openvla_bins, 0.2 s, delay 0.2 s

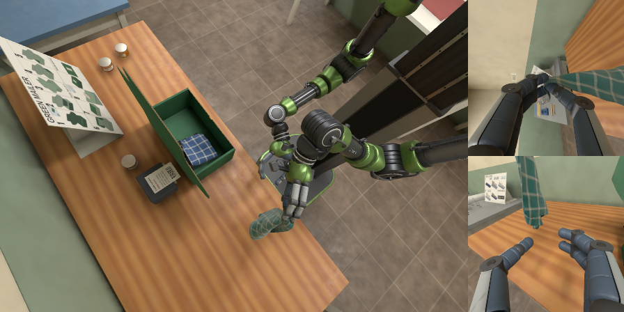R 135 82 807, -37 92 -10, -93 -38 1, 39, tips 0 -29 146, 12 28 146, -12 28 147. L 142 154 570, -25 96 -10, -16 5 98, 0, tips 0 7 146, 12 -4 148, -12 -3 148. Base. Camera 934, 12 -32 -94

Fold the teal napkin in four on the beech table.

128 128 128 128 128 128 80 128 128 128 128 128 128 128 128 128 128 128 128 128 128 128 1 128 128 128 128 128 128 128 128 128 128 128 128
